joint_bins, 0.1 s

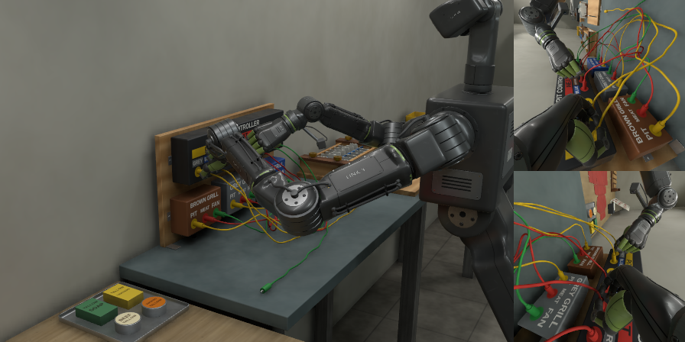R joints 62 19 -52 86 53 -56 -55, 632 -2 200, 75 0 -67, 0 100 0, 0, tips 17 36 107, 19 57 108, 6 44 74, -10 41 66, -21 39 60. L joints 57 40 -39 84 80 -58 -83, 642 206 199, 74 0 -67, 0 100 1, 0, tips 20 -35 105, 19 -54 105, 7 -45 63, -10 -43 56, -22 -42 51. Torso joints 468. Base. Camera -276 1438 653, 50 -82 -28, -85 -52 0

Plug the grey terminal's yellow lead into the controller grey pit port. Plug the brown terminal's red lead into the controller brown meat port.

129 127 128 126 128 128 127 0 128 128 128 128 127 128 128 128 128 128 128 128 128 128 128 128 128 128 128 128 128 128 0 128 128 128 128 128 128 128 128 128 128 128 128 128 128 128 128 128 128 128
